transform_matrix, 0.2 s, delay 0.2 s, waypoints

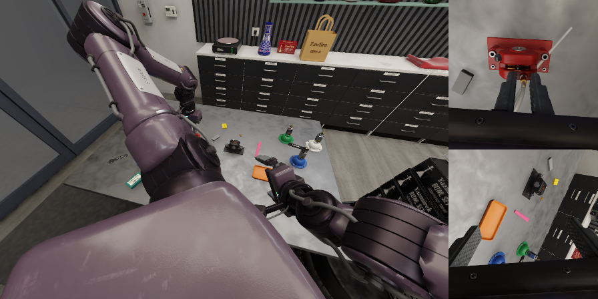R 285 246 216, 12 76 -64, -12 65 75, 110. L 152 688 76, 0 0 -100, -79 62 0, 17. Base. Head 68 49. Camera 83 77 603, 25 61 -75, 93 -38 0
right matrix: -0.986 -0.119 0.116 0.285 0.010 0.653 0.757 0.246 -0.166 0.748 -0.643 0.216; gripper: 0.110
left matrix: -0.615 -0.788 0.001 0.152 -0.788 0.615 -0.004 0.688 0.003 -0.003 -1.000 0.076; gripper: 0.017
base: 0.000 0.000 0.000
head: 1.185 0.850

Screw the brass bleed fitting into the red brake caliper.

right matrix: -0.986 -0.116 0.120 0.285 0.014 0.661 0.751 0.246 -0.167 0.742 -0.650 0.216
left matrix: -0.621 -0.784 0.002 0.150 -0.784 0.621 -0.002 0.687 0.000 -0.003 -1.000 0.076; gripper: 0.003
base: 0.000 0.000 -0.001
